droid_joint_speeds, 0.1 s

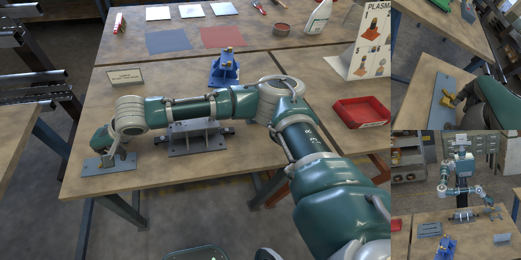R joints 76 16 -91 106 60 -53 25, 429 184 54, 1 2 -100, 34 94 2, 19, tips 15 23 124, 15 70 125, 6 44 74, -10 40 66, -21 39 59. Torso joints 723. Base. Head -10 54. Camera 126 -14 554, 58 -10 -81, -17 -99 0

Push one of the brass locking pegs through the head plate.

[0.00, -0.24, -0.05, -0.26, 0.18, 0.12, -0.43, 0.84, 0.001, 0.033, 0.000, 0.000, -0.036, -0.002, 0.000, 0.010, 0.007, 0.000, 0.000, 0.000, 0.000, 0.000, 0.000, 0.000, 0.000, 0.000, 0.00, 0.00, 0.00]
